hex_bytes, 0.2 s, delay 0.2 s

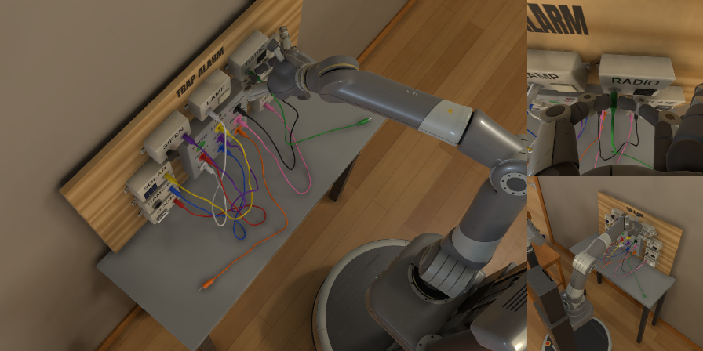R 8 1140 740, -62 64 46, 61 2 79, 8, tips 0 -18 159, 30 126 155, 0 13 160, -30 125 156. Base. Camera 1490, 2 92 38, 100 -3 0

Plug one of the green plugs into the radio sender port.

7BC7FA7BC7E4852808DB68008008008008008008008008008007FE80F800800800
